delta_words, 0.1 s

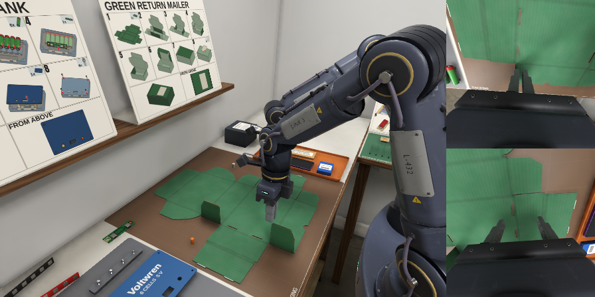R 162 534 865, 0 100 0, 51 0 86, 70. L 128 507 621, 0 100 0, 51 0 86, 6. Base. Camera 593, 0 45 89, 100 0 0

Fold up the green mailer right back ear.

R left 13 down 1 away 33 tipaway 0 close 40 L left 29 down 1 away 14 tipaway 0 open 34 B500500500
